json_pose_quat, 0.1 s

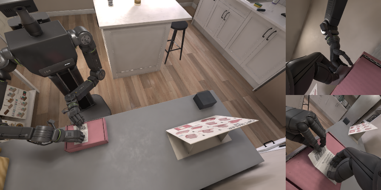R 509 -103 904, -2 -6 -100, 37 93 -6, 17, tips 12 25 104, 18 54 105, 3 55 105, -11 56 102, -23 58 92. L 452 -66 917, 88 3 -47, -47 19 -87, 0, tips 13 -31 105, 19 -40 105, 2 -41 105, -10 -37 100, -23 -40 92. Base. Camera 867 42 1689, -40 37 -84, 60 80 7
{"right": {"position": [0.509, -0.103, 0.904], "rotation": [0.005, -0.187, -0.982, 0.029], "gripper": 0.017, "thumb": [0.012, 0.025, 0.104], "index": [0.018, 0.054, 0.105], "middle": [0.003, 0.055, 0.105], "ring": [-0.011, 0.056, 0.102], "little": [-0.023, 0.058, 0.092]}, "left": {"position": [0.452, -0.066, 0.917], "rotation": [0.404, -0.552, 0.656, -0.320], "gripper": 0.000, "thumb": [0.013, -0.031, 0.105], "index": [0.019, -0.040, 0.105], "middle": [0.002, -0.041, 0.105], "ring": [-0.010, -0.037, 0.100], "little": [-0.023, -0.040, 0.092]}, "base": [0.000, 0.000, 0.000]}

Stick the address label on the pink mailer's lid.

{"right": {"position": [0.508, -0.104, 0.899], "rotation": [0.006, -0.187, -0.982, 0.034], "gripper": 0.021, "thumb": [0.013, 0.024, 0.104], "index": [0.018, 0.060, 0.107], "middle": [0.003, 0.055, 0.106], "ring": [-0.011, 0.056, 0.103]}, "left": {"rotation": [0.403, -0.552, 0.656, -0.320], "thumb": [0.013, -0.030, 0.105], "index": [0.019, -0.042, 0.106], "middle": [0.002, -0.044, 0.105], "ring": [-0.010, -0.039, 0.100], "little": [-0.023, -0.042, 0.092]}}
